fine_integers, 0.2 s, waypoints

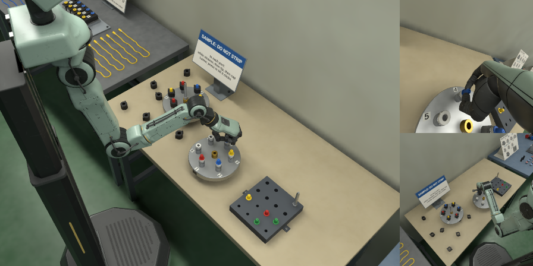R 589 -95 973, 2 -1 -100, 92 -38 2, 1, tips 22 41 128, 25 68 130, 8 54 76, -13 51 68. Base. Camera 41 -1093 2328, 25 60 -75, 92 -39 0
58869,-9500,97254,25990,17369,169,138,2240,4055,12800,2496,6842,13031,804,5363,7631,-1332,5083,6752,0,0,0

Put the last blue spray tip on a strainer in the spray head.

58864,-9485,97132,25999,17375,150,494,2220,3814,12818,2493,7140,13021,805,5365,7622,-1328,5035,6828,2,-1,-1
